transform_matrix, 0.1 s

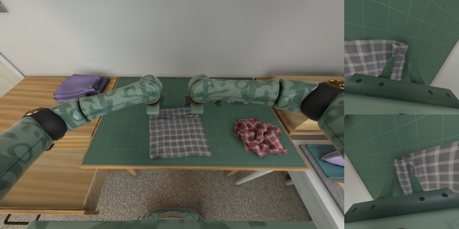R 566 -96 861, 41 0 -91, -91 0 -41, 38. L 563 74 859, 41 -1 -91, 91 -1 41, 38. Base. Head 0 52. Camera 159 0 1323, 62 0 -78, 0 -100 0
right matrix: -0.004 -0.914 0.406 0.566 -1.000 0.003 -0.002 -0.096 0.001 -0.406 -0.914 0.861; gripper: 0.038
left matrix: 0.011 0.914 0.406 0.563 1.000 -0.009 -0.006 0.074 -0.002 0.406 -0.914 0.859; gripper: 0.038
base: 0.000 0.000 0.000
head: 0.002 0.901

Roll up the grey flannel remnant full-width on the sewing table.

right matrix: -0.004 -0.967 0.256 0.574 -1.000 0.004 -0.003 -0.096 0.002 -0.256 -0.967 0.862; gripper: 0.041
left matrix: 0.010 0.967 0.256 0.570 1.000 -0.009 -0.006 0.075 -0.003 0.256 -0.967 0.860; gripper: 0.041
head: 0.002 0.902
